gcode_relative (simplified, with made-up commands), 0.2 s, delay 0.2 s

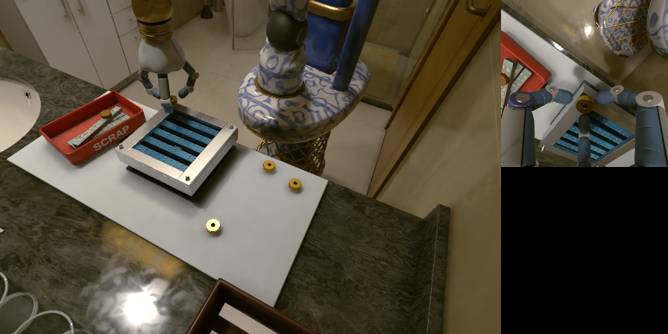R 433 -43 85, 1 -1 -100, -32 95 -1, 39, tips 0 -27 133, 24 14 133, -24 13 133. Camera 722 414 481, -51 -39 -77, -65 76 4

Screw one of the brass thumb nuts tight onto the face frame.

G91 G1 X0.3 Y0.1 Z0.2 A0.0 B0.1 C7.5 S38.9
